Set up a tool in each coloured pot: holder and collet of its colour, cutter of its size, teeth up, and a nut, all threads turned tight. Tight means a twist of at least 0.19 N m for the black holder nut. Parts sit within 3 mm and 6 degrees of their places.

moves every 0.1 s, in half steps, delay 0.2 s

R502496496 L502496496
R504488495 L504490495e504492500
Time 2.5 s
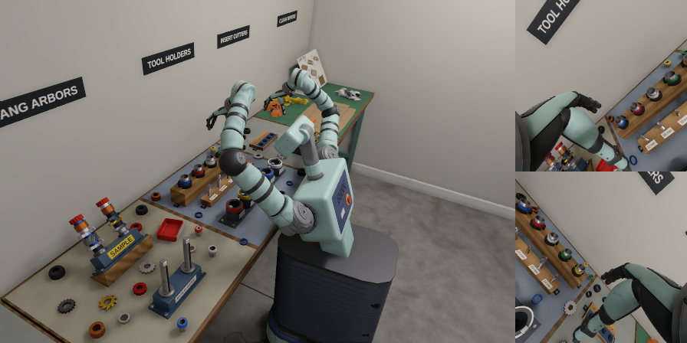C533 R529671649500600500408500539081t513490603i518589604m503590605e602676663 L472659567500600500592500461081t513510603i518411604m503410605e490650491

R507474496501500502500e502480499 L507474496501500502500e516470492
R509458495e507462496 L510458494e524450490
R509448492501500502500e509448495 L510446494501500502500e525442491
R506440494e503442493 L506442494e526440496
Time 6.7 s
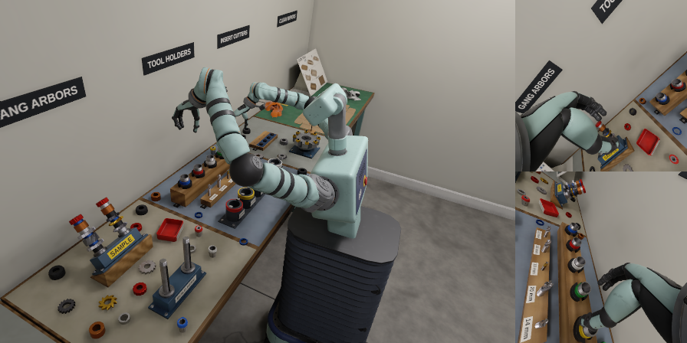C533 R483696640500600500405500469055t513505605i518573606m503573605e572672660 L449633511500600500592500460042t513488605i520433605m505433605e501630448

R442566489501474502500 L503498501
R449558489501476502500
R471552492501486502500
R493548497
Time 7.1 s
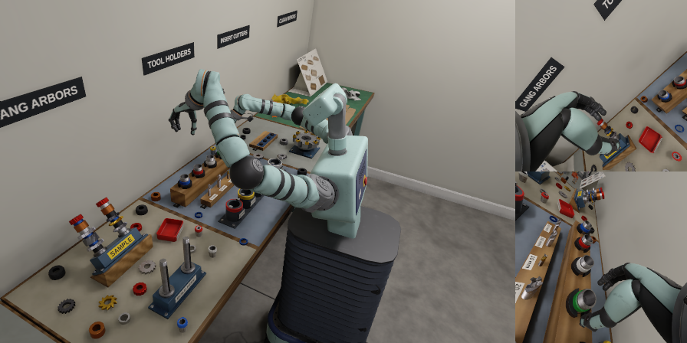C533 R469712638500600500414500449055t513505605i518573606m503573605e558682653 L448633510500600500592500460043t513489605i520433605m505433605e502631448

R503540498
R504530500
R503516501500500500500
hold
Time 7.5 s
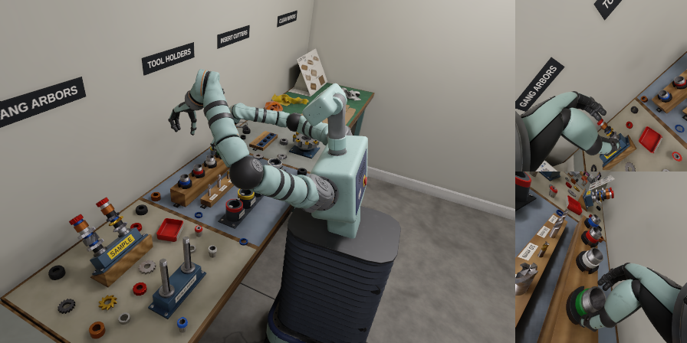C533 R466723637500600500416500446055t513505605i518573606m503573605e557687651 L448633510500600500592500461043t513489605i520433605m505433605e502631448

hold
hold
hold
hold
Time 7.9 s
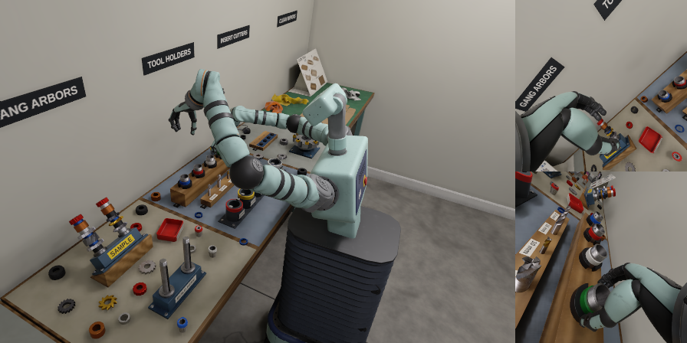C533 R466724637500600500416500446055t513505605i518573606m503573605e557688651 L448633510500600500592500461043t513489605i520433605m505433605e502631448

hold
L504494500
R504494500 L506492499
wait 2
R503496498
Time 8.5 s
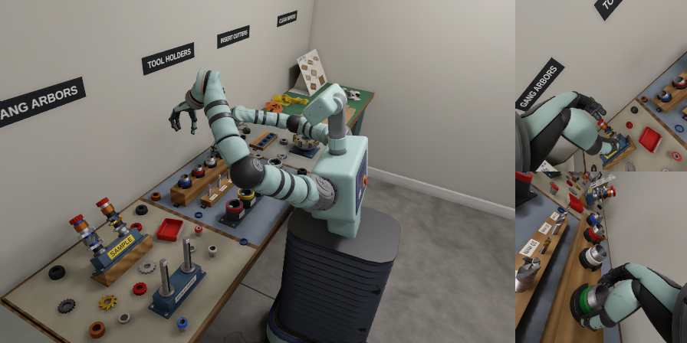C533 R466724637500600500416500446055t513505605i518573606m503573605e557687651 L448632510500600501592500461043t513489605i520433605m505433605e502630448

hold
R503498501t500504500i500498500m500495500
R499500503
R498502501t500504500i500497500m500495500
Rt500504500i500497500m500495500
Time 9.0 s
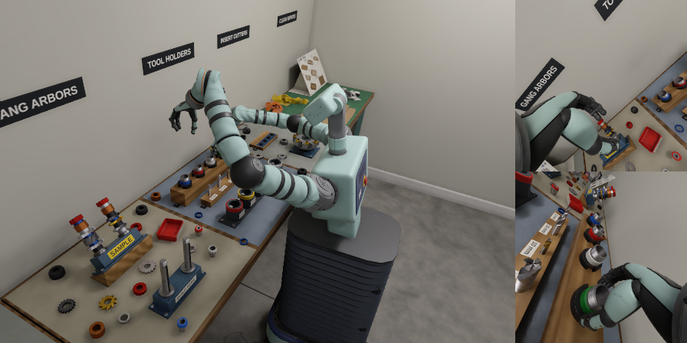C533 R466724637500600500416500446054t513506605i518573606m503572605e557687651 L448632510500600500592500461043t513489605i520433605m505433605e502630448

Rt500504500i500497500m500495500
Rt500504500i500497500m500495500
Rt500504500i500496500m500495500
Rt500504500i500495500m500495500
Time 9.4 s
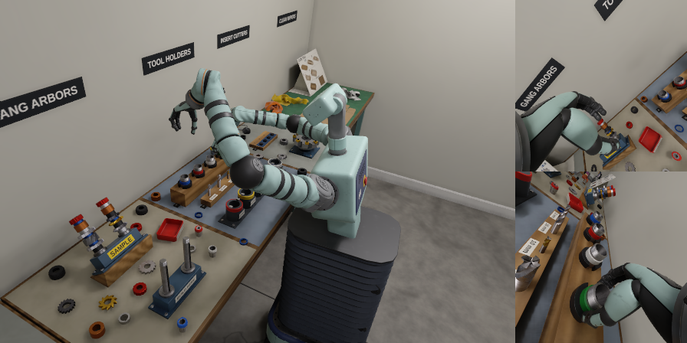C533 R466725637500600500416500446043t513511605i518569606m504565605e557688651 L448632510500600500592500461043t513489605i520433605m505433605e502630448

Rt500504500i500495500m500495500
Rt500505500i500494500m500500499
Rt500499500i500493500
Rt500501499i500498499m500498499
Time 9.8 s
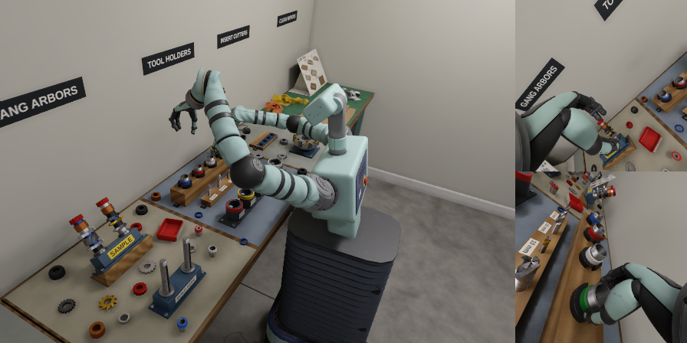C533 R466725637500600500416500446036t513514605i518565606m503561606e557688651 L448632510500600500592500461043t513489605i520433605m505433605e502630448

Rt501514497i500491498m500493499
Rt502526493i499484496m500489498
Rt503532489i499479493m500488496
hold
R503494501t503531489i500479493m501488496
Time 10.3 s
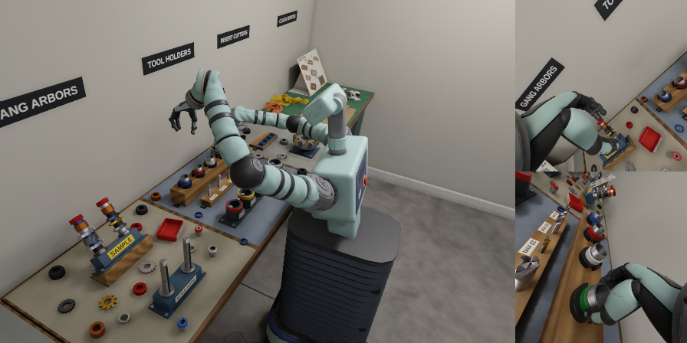C533 R466725637500600500416500446032t513516604i518562605m503560605e557688651 L448632510500600500592500461043t513489605i520433605m505433605e502630448

R503486501
R504478500
R503462498
R503448498
R505438497
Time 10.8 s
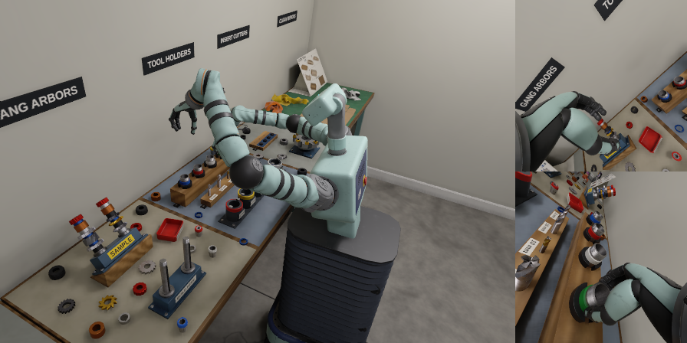C533 R466724638500600500416500446031t513517604i519561605m503560605e557687651 L448632510500600500592500461043t513489605i520433605m505433605e502630448

R502436496
R502440496 L503498498
R502444496
R505446492
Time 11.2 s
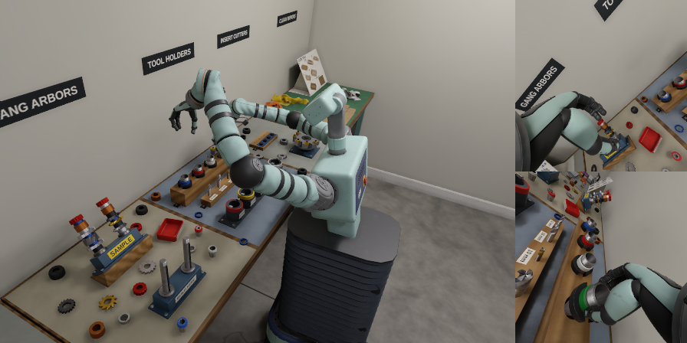C533 R466712638500600500416500446031t513517604i519561605m503559605e556681651 L448632510500600500592500461043t513489605i520433605m505433605e502630448

R511448484
R518458465
R525470445
R531482429
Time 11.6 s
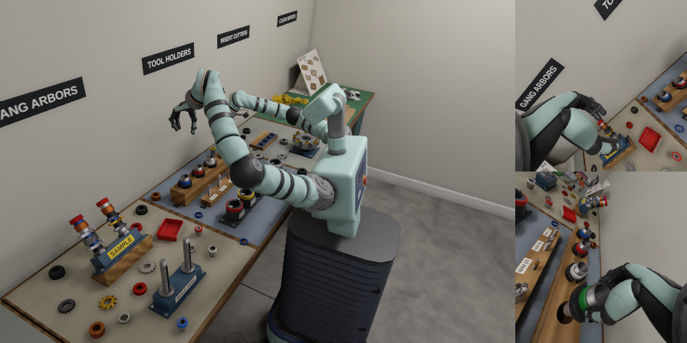C533 R466703636500600500416500446031t513517604i519561605m503559605e556677652 L448632510500600500592500461043t513489605i520433605m505433605e502630448

R535492420
R542496415
R549498420
R558498427
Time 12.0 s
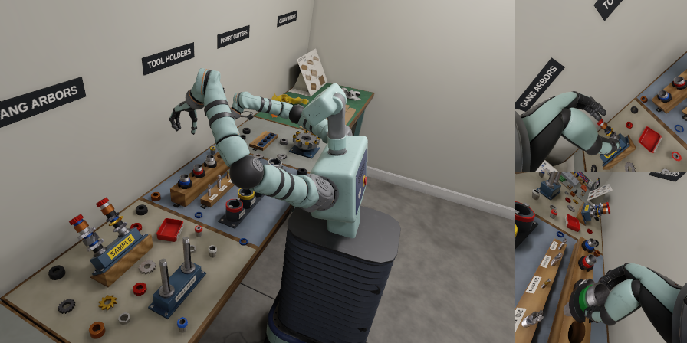C533 R473701619500600501416500446031t513517604i519561605m503559605e560676655 L448632510500600500592500461043t513489605i520433605m505433605e502630448

R564496432
R569496436
R572498441
R576498444
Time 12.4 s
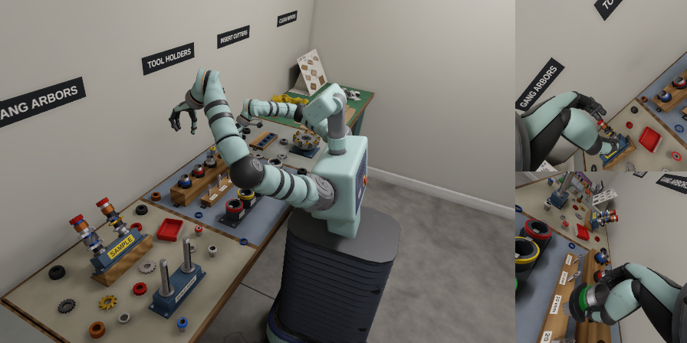C533 R486702604499600501416500446031t513517604i519561605m503559605e565675657 L448632510500600500592500461043t513489605i520433605m505433605e502630448

R576498448
R573496455
R566496462
R550496471
